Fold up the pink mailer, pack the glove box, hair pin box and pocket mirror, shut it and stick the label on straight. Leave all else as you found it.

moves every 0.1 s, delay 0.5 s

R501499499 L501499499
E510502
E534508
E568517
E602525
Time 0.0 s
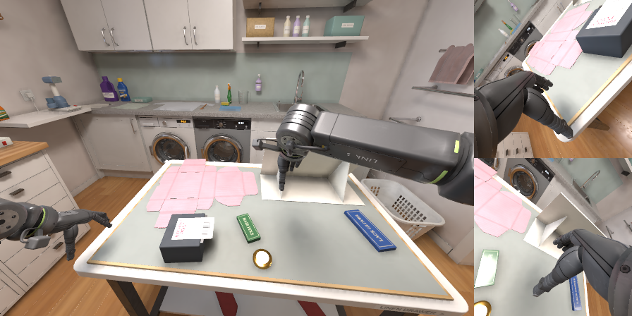C528 R533566355500600500530500595081t513490603i518589604m503590605r489590602l476588586e584528282 L402599330500600500471500404080t513510603i518411604m503410605r489410602l476412586e380587243 E517528

E625531
E633532
E623530
E598524
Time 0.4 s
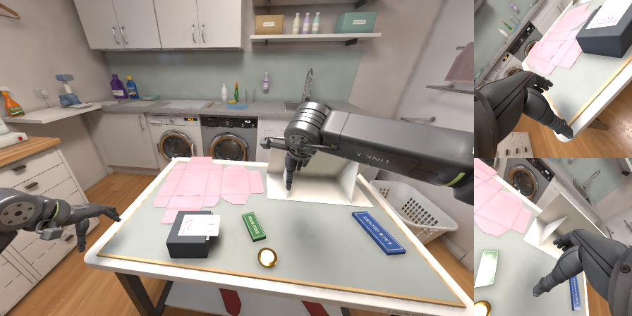C530 R546566350500600499540500592081t513490603i518589604m503590605r489590602l476588586e589527273 L413598340500600500460500408080t513510603i518411604m503410605r489410602l476412586e382586256 E523530

E561515
hold
hold
L499499499
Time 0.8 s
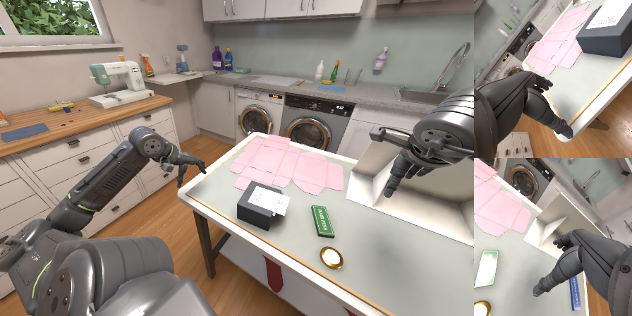C537 R600563312500600500580500560081t513490603i518589604m503590605r489590602l476588586e598525223 L479596369500600500420500440080t513510603i518411604m503410605r489410602l476412586e410584312 E553537

hold
hold
hold
hold
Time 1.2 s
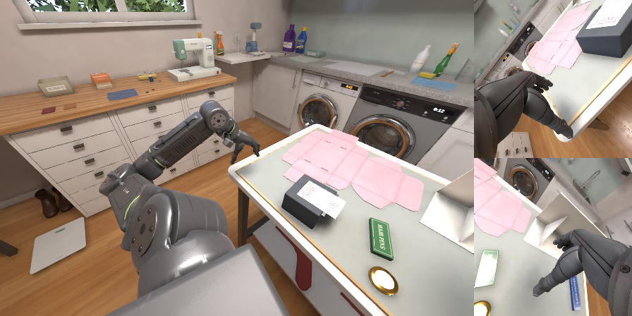C540 R614562290500600500591500542081t513490603i518589604m503590605r489590602l476588586e594524203 L508595371500600500409500458080t513510603i518411604m503410605r489410602l476412586e429583329 E565540

R499495498e500496501 L500495499e500496500
R499488498e500489501 L500488499e500489500
R499479499e500480501 L500479499e500480501
R499471499e499474501 L499470498e501473502
R499466499e499470501 L499465498e501470503
R499466498e499470501 L499466498e501470502
R500469498e500471501 L500469499e501471501
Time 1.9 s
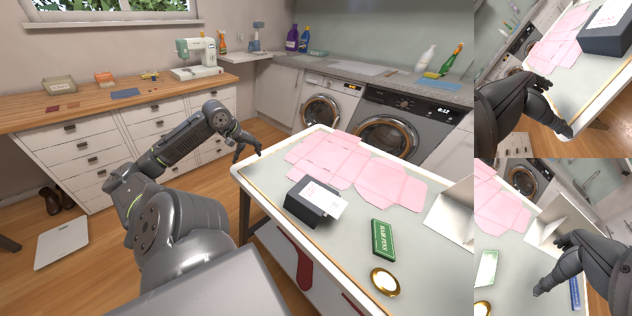C540 R614562289500600500591501541081t513490603i518589604m503590605r489590602l476588586e594524203 L509595371500600500409500458080t513510603i518411604m503410605r489410602l476412586e429583329 E565540

R500469498e500471501 L500469499e501470501
R500470499e500471501 L500470499e500470501
R499470499e500471501 L499470499e500470501
R499472499e500472501 L499471498e500471500
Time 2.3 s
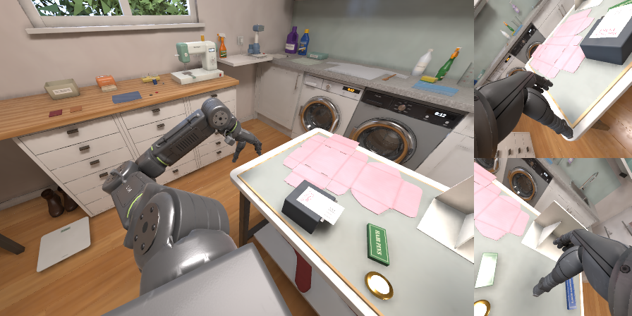C540 R614561290500600500591500541081t513490603i518589604m503590605r489590602l476588586e594523203 L509593371500600500409500458080t513510603i518411604m503410605r489410602l476412586e429583330 E565540

R499474498e501473501 L499474499e499472499
R499481498e501477500 L500480498e499476498
R500489498
hold
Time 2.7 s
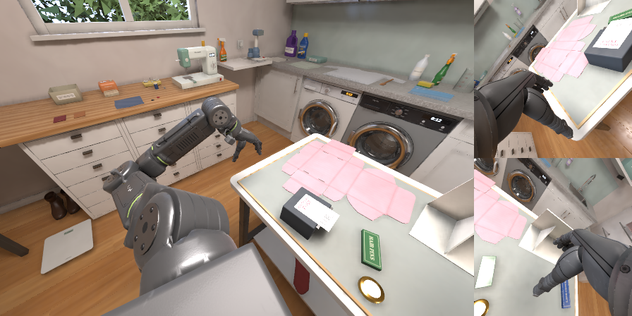C540 R614561289500600500591501541081t513490603i518589604m503590605r489590602l476588586e594523203 L509593371500600500409500458080t513510603i518411604m503410605r489410602l476412586e429583330 E565540

hold
hold
L499498499
hold
